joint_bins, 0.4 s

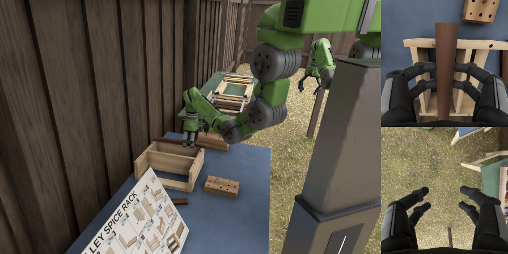R joints 27 27 52 37 120 149 56, 576 -447 344, 6 -1 -100, 80 59 4, 60, tips 19 -38 146, 18 38 147, -18 38 146, -18 -38 147. L joints 15 1 34 70 49 -137 3, 482 317 143, -6 4 -100, -84 54 7, 25, tips 19 21 129, 18 -19 129, -18 -19 130, -18 21 130. Torso joints 833. Base. Camera -579 695 790, 85 -30 -43, -32 -95 3

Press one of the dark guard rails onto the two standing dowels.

128 127 129 128 128 129 127 121 128 128 128 128 128 128 128 128 128 128 128 128 127 155 107 108 109 154 112 19 128 128 128 128 128 128 128 128 128 128 128 128 128 128 128 128
